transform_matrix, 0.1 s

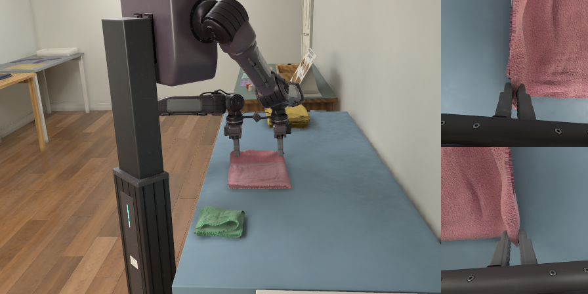R 505 -38 828, -2 -8 -100, 71 70 -7, 12. L 376 81 829, -2 -8 -100, -71 -70 7, 7. Base. Camera -741 -1166 1446, 60 73 -33, 76 -65 -4
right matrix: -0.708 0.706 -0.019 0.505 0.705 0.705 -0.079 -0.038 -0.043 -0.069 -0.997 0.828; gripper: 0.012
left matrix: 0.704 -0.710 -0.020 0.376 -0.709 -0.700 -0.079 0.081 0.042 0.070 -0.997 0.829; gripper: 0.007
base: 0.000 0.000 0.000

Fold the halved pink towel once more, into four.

right matrix: -0.707 0.707 -0.010 0.495 0.705 0.704 -0.083 -0.048 -0.052 -0.066 -0.997 0.843; gripper: 0.006
left matrix: 0.703 -0.711 -0.009 0.368 -0.709 -0.699 -0.090 0.071 0.057 0.070 -0.996 0.844
